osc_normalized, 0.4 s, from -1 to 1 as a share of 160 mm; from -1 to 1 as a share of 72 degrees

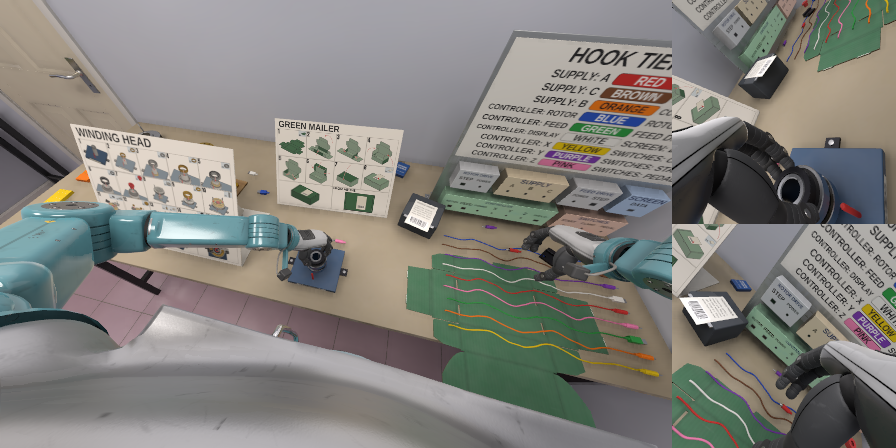R 419 -353 222, 0 0 -100, 100 0 0, 57, tips 15 11 124, 24 83 125, 6 83 125. L 382 147 78, 1 1 -100, -73 68 0, 42, tips 21 -19 125, 24 -76 125, 5 -76 126. Base. Head 14 55. Camera 105 17 668, 56 14 -82, 24 -97 0

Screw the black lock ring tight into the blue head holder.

[0.000, 0.000, 0.000, 0.000, 0.000, 0.000, -0.20, 0.000, 0.000, 0.000, 0.000, 0.000, 0.000, 0.000, 0.000, 0.000, -0.003, 0.000, -0.001, 0.002, 0.006, 0.228, -0.01, 0.004, 0.041, 0.002, 0.002, -0.038, 0.002, -0.002, -0.028, 0.004, 0.000, 0.000, 0.000, 0.000, 0.000]
